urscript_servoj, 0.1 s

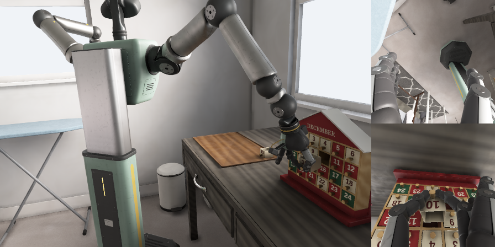R joints 44 132 -133 91 13 20 19, -63 -773 935, 27 -27 -93, 66 75 -3, 7, tips 0 -14 144, 23 89 140, 0 10 146, -23 78 145. L joints 8 132 0 125 -70 39 -141, 358 430 1197, 0 0 -100, 0 -100 0, 126, tips 0 76 145, 23 -74 147, 0 -74 147, -23 -74 147. Torso joints 795. Base. Camera -940 -756 1303, 88 41 -24, 40 -91 -5
servoj([0.7757, 2.2976, -2.3159, 1.5962, 0.2298, 0.3460, 0.3250]) # right
rq_move(241) # right
set_thumb([0.000, -0.014, 0.144]) # right
set_index([0.023, 0.089, 0.140]) # right
set_middle([0.000, 0.010, 0.146]) # right
set_ring([-0.023, 0.078, 0.145]) # right
servoj([0.1345, 2.3081, 0.0040, 2.1762, -1.2217, 0.6786, -2.4623]) # left
rq_move(0) # left
set_thumb([0.000, 0.076, 0.145]) # left
set_index([0.023, -0.074, 0.147]) # left
set_middle([0.000, -0.074, 0.147]) # left
set_ring([-0.023, -0.074, 0.147]) # left
set_torso([0.795])
set_base([0.000, 0.000, 0.0000])

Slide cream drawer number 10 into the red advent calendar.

servoj([0.7760, 2.2879, -2.3055, 1.5816, 0.2206, 0.3481, 0.3343]) # right
rq_move(255) # right
set_thumb([0.000, -0.005, 0.141]) # right
set_middle([0.000, -0.005, 0.140]) # right
servoj([0.1359, 2.3079, 0.0028, 2.1769, -1.2220, 0.6778, -2.4628]) # left
set_base([0.000, 0.000, 0.0001])
